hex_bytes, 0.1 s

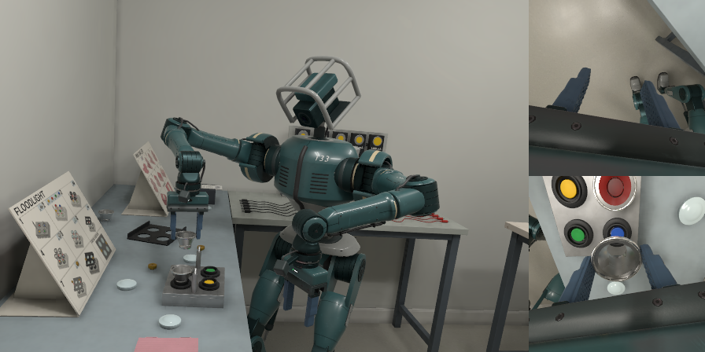R -185 420 1144, 1 100 -1, -96 1 -28, 59. L 122 487 883, -1 100 1, -58 -1 81, 66. Base. Camera 574, 2 20 98, 100 -9 0

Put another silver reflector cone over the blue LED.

7F580484A8008008008E9800800800800800800676800800800
